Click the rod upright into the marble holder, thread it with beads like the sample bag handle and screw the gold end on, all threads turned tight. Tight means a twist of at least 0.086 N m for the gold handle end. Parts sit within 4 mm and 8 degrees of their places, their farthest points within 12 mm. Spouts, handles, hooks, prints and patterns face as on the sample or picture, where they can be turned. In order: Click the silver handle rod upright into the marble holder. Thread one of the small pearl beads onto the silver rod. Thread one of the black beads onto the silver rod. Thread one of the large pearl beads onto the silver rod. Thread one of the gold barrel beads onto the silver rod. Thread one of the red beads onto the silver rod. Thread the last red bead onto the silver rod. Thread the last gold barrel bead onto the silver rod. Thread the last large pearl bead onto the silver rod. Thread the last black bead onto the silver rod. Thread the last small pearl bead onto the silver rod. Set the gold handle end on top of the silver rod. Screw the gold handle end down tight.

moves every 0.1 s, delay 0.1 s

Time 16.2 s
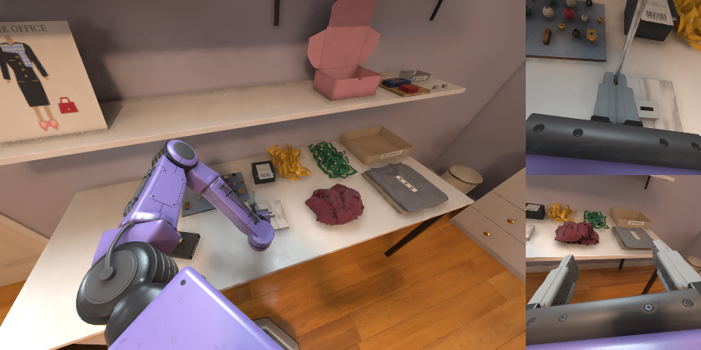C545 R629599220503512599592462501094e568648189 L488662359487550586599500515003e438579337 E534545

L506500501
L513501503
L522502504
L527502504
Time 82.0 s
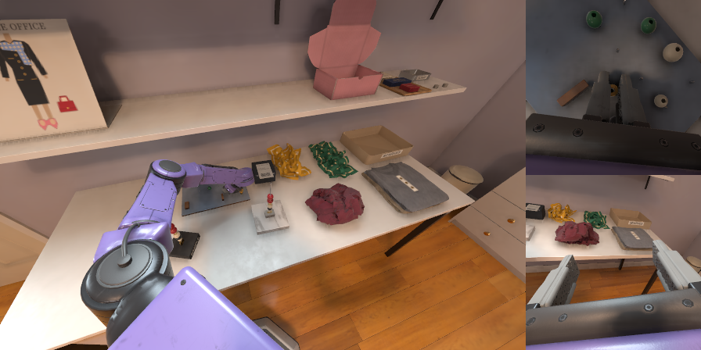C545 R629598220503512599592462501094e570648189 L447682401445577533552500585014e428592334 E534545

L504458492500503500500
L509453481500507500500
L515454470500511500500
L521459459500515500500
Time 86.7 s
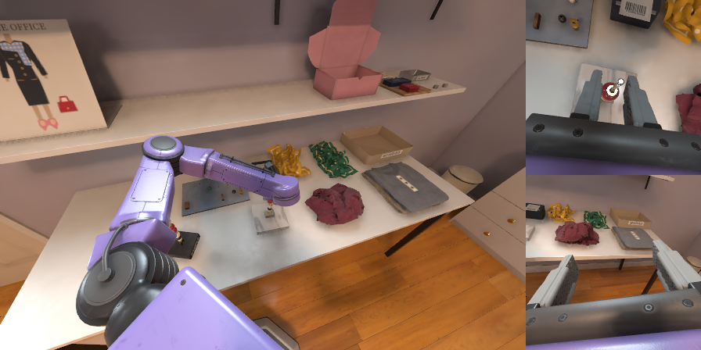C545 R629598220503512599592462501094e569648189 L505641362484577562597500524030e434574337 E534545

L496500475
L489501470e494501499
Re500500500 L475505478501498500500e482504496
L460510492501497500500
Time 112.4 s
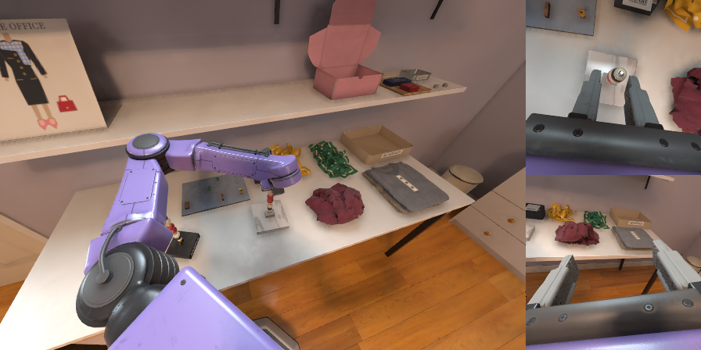C545 R629598220503512599592462502094e570647189 L504627355488586550597500523032e427571335 E534545

L453504507494500499500
L450514521491500498508
L455526531488500498500
L463534537487501497500
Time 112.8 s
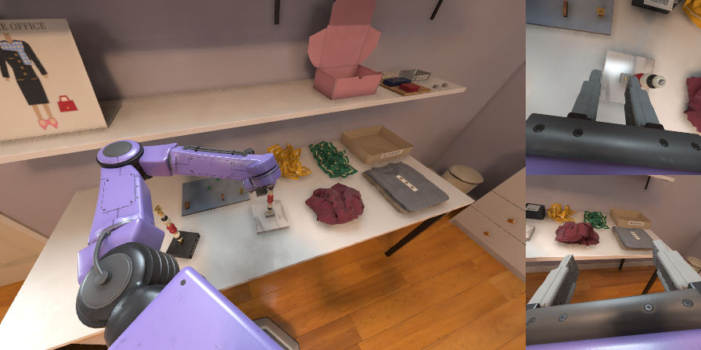C545 R629598220503512599592462502094e570647189 L487629356490590543597500524040e408575326 E534545

L471540540487501497500
L477542541487501497500
L480544541487501497500
L483546541487501497500
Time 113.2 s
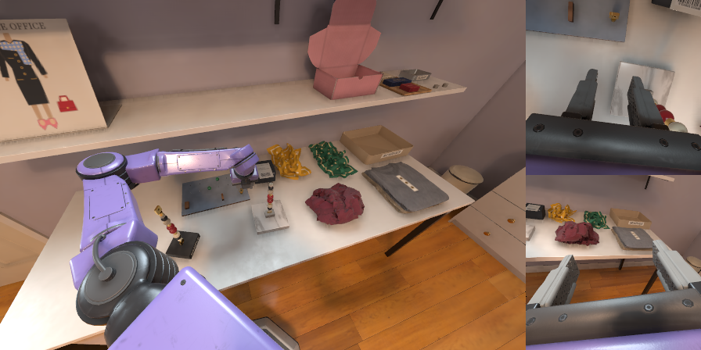C545 R629598220503512599592462502094e570647189 L478641369493595529597500523040e404577323 E534545

L486547542487501496500
L489546542487501496500
L491545540488500497500e530516517
L492542537489500497500
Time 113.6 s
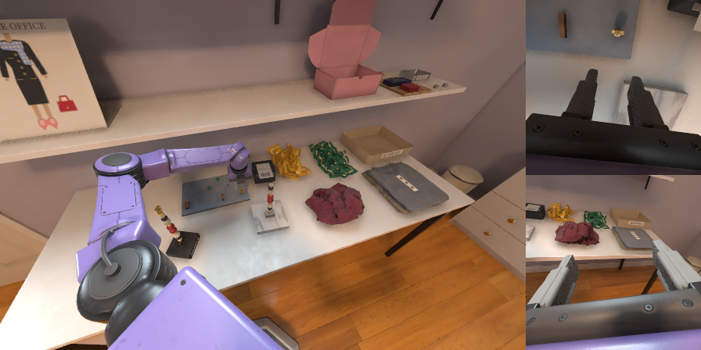C545 R629598220503512599592462501094e570647189 L472657383497599513598500521040e410580327 E534545

L494533529491501498500
L497522520494501498500
L499511510
hold
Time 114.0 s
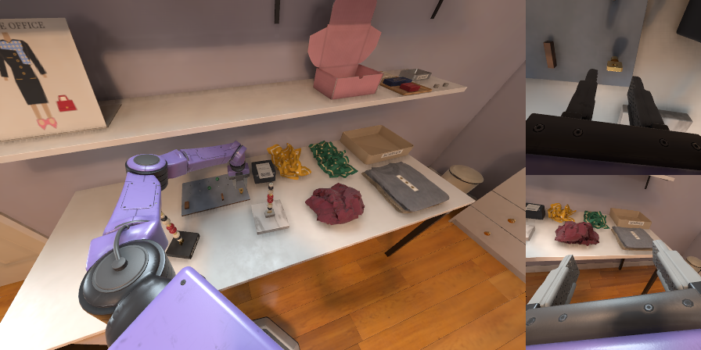C545 R629598220503512599592462502094e570647189 L469669394500600500598500521040e421586332 E534545

hold
L501500500
hold
L501501501500499500493
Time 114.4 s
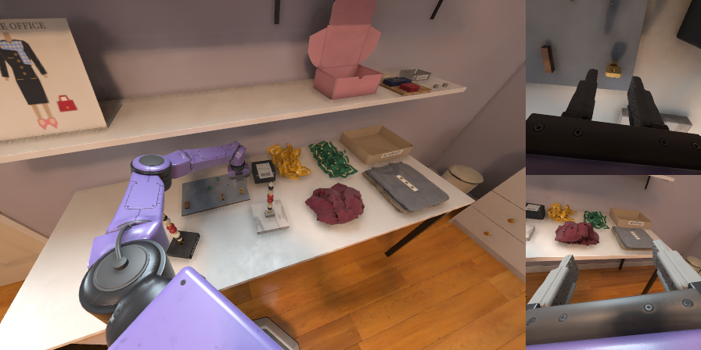C545 R629598220503512599592462501094e570647189 L469671395500600500598500521040e422586333 E534545

L500504500500497500500
L500509500500495500500
L499515500500494500500
L500518500500494500500
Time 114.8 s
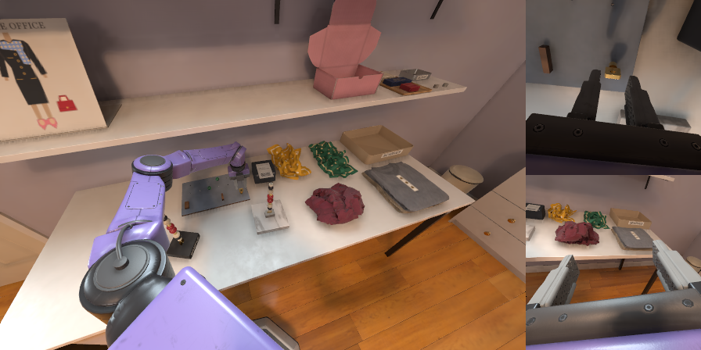C545 R629598220503512599592462501094e570647189 L470672395500600500597500524033e422587333 E534545

L500518501
L500516500
L500510500
hold
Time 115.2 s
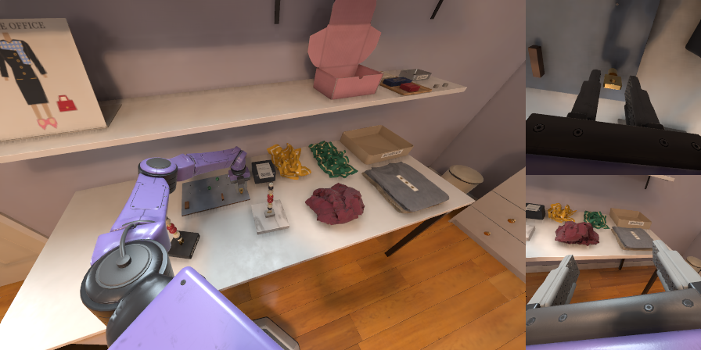C545 R629598220503512599592462501094e570647189 L470678395500600500596500529033e425590333 E534545

hold
hold
L500500500500500500467
hold
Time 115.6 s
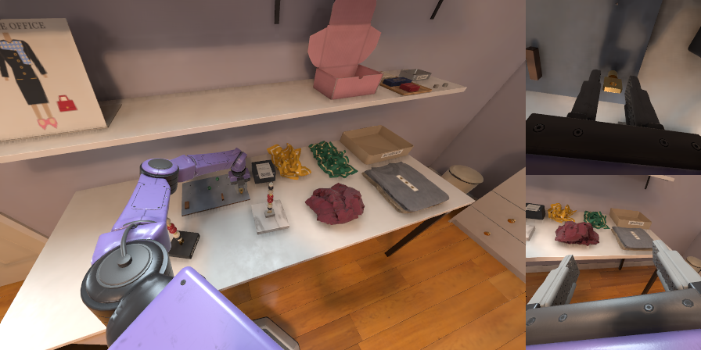C545 R629598220503512599592462501094e570647189 L470679396500600500596500529029e425590333 E534545

hold
hold
L500499500
L500493500
L500485499500499500500
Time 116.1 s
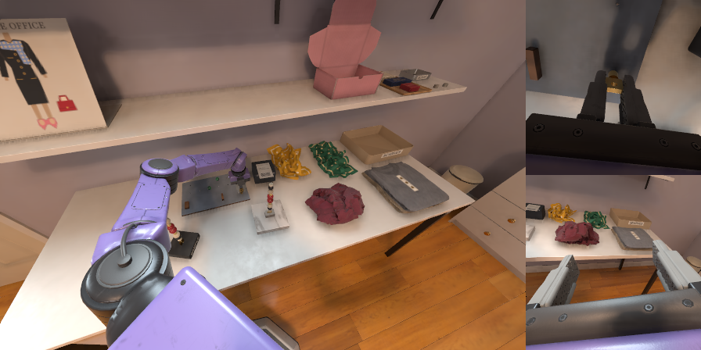C545 R629598220503512599592462501094e570647189 L470679396500600500596500529021e425590333 E534545

L500476494500497500500
L500471487500493500500
L502473475500487500500
L503477467500482500500
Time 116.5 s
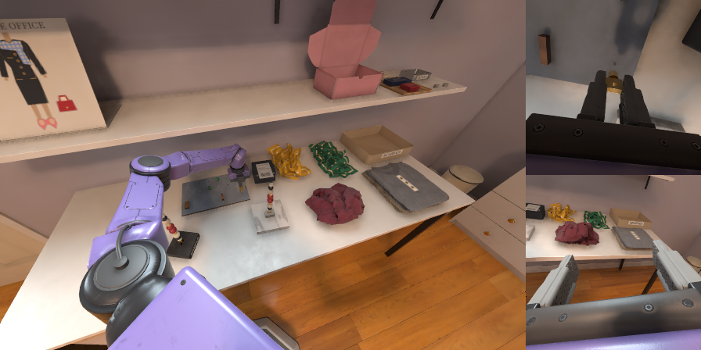C545 R629598220503512599592462502094e570647189 L470671393500600501594500534021e421587332 E534545

L504482462499479500500
L504484462499478500500
L506483464499477500500
L507482467499477500500
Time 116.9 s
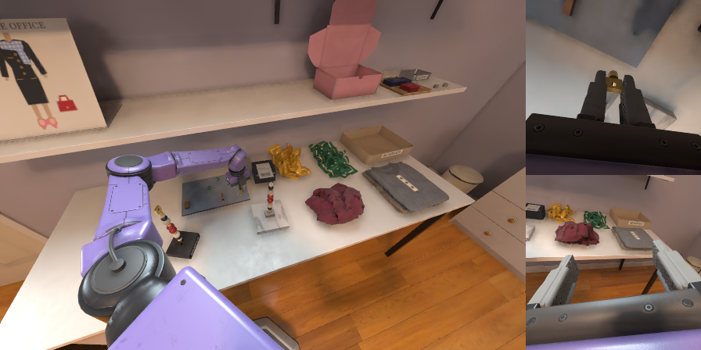C545 R629598220503512599592462501094e570647189 L471664380500600501583499556021e412583328 E534545

L508480470499477500500
L509478473499477500500
L510476475500477500500
L511475478500477500500
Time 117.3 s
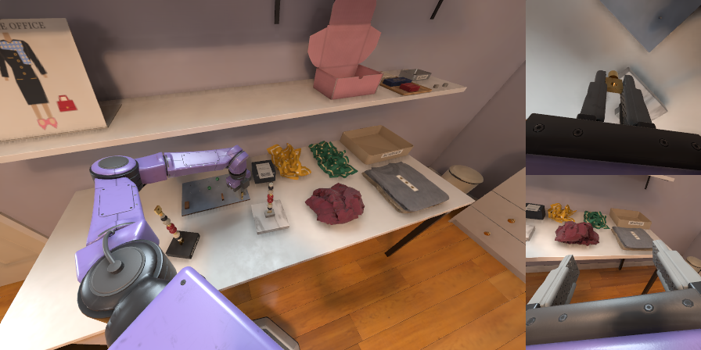C545 R629598220503512599592462501094e570647189 L474657370500600500563500577021e406581325 E534545

L512474480500477500500
L512473483499477500500
L513471486499477500500
L514470488499477500500
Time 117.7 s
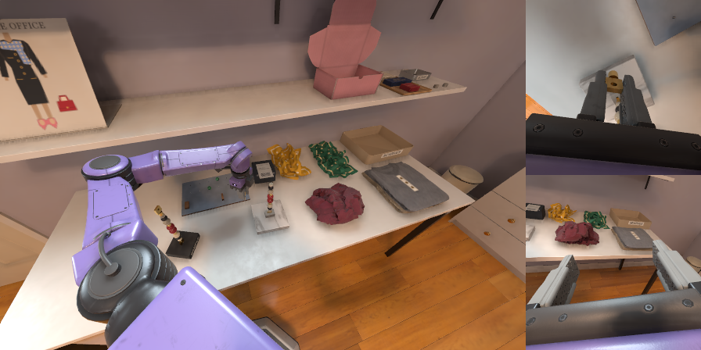C545 R629598220503512599592462501094e570647189 L478646362500600500536500593021e405579323 E534545

L515469490500477500500
L516467492500477500500
L517466494500478500500
L518465496499478500500e512495509
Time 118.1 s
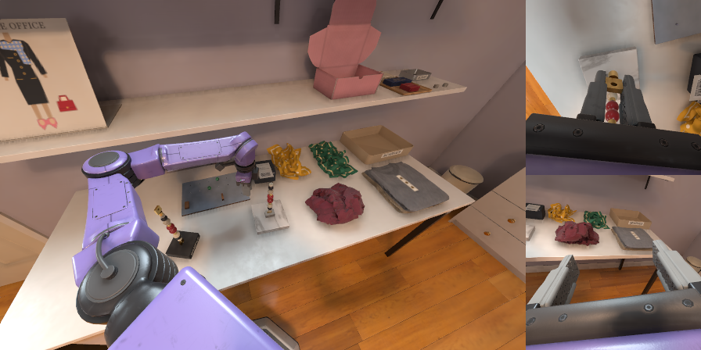C545 R629598220503512599592462501094e570647189 L483636359500600501511499599021e406577324 E534545

L519465498499478500500e515495510
L519466500499477500500e518494511
L521469502500477500500e519493511
L523473503500477500500
